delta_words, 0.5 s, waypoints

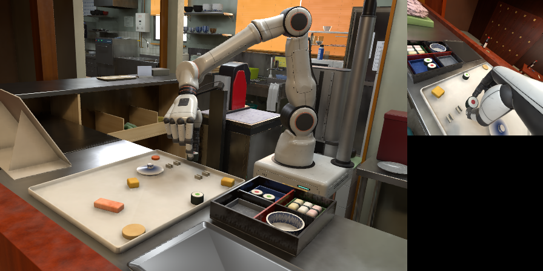R -18 375 1081, 15 98 -11, -25 -7 -96, 18, tips 21 37 177, 21 91 178, 9 62 95, -14 59 84, -30 58 76. Base. Camera 1407, 1 28 96, 100 -5 0

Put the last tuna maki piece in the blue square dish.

R right 175 down 1 near 101 tipnear 4 ccw 24 tipright 1 close 15t500505500i500495499m500500500r500500500l500500501 B500500500
